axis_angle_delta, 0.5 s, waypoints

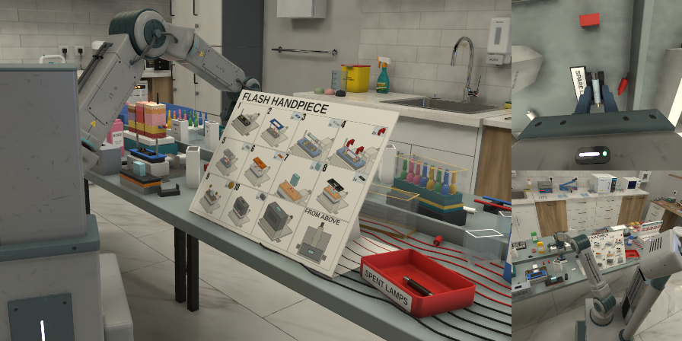R 374 -481 26, 0 1 -100, 35 -94 0, 21. Base. Camera -893 -50 384, 91 -34 -25, -34 -94 2

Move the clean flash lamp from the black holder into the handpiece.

position: 0.0 0.0 0.6; rotation: 0.38 0.93 0.00 0.5; gripper: 0.8
base: 0.0 0.0 0.0
